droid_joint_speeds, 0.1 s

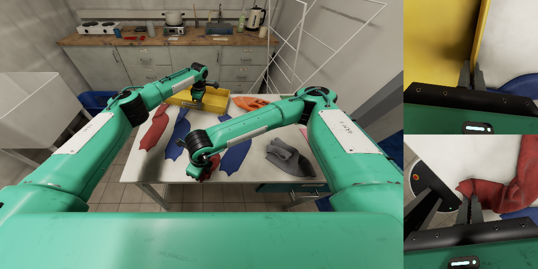R joints 83 16 -101 126 -104 84 49, 350 7 892, 1 0 -100, 88 -47 1, 4. L joints 80 1 -83 41 78 -87 -67, 763 12 894, -1 -1 -100, -96 29 1, 5. Torso joints 640. Base. Head 0 52. Camera 132 0 1424, 62 0 -79, 0 -100 0

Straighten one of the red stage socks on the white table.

[0.00, 0.00, 0.00, 0.00, 0.00, 0.00, 0.00, 0.99, -0.01, 0.01, 0.02, 0.03, -0.02, -0.01, 0.29, 1.00, 0.000, 0.000, 0.000, 0.00, 0.00, 0.00]
